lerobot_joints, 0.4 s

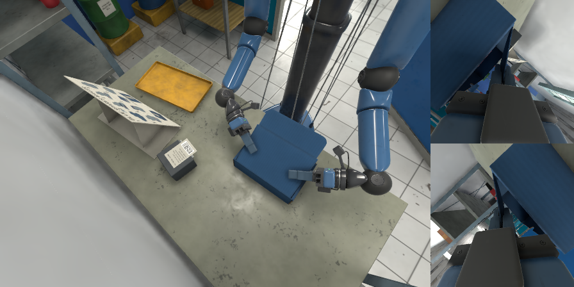R joints -9 -4 86 73 -52 32, 500 18 116, 46 83 -31, -53 -2 -85, 9. L joints 24 8 73 71 -91 17, 512 177 117, 32 -89 -32, 52 -11 85, 9. Torso joints 816. Base. Camera 779 145 820, -29 -33 -90, -56 82 -13
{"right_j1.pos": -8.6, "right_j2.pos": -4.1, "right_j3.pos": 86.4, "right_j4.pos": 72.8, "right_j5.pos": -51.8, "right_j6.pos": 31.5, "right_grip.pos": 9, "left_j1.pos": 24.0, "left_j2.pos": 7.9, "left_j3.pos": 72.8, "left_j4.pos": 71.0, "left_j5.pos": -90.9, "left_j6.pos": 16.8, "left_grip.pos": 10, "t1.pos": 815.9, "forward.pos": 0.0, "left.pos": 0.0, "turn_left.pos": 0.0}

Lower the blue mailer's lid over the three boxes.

{"right_j1.pos": -8.4, "right_j2.pos": -4.1, "right_j3.pos": 86.4, "right_j4.pos": 72.8, "right_j5.pos": -52.0, "right_j6.pos": 31.4, "right_grip.pos": 0, "left_j1.pos": 24.1, "left_j2.pos": 8.1, "left_j3.pos": 72.5, "left_j4.pos": 71.1, "left_j5.pos": -91.0, "left_j6.pos": 16.8, "left_grip.pos": 24, "t1.pos": 815.8, "forward.pos": 0.0, "left.pos": 0.0, "turn_left.pos": 0.0}
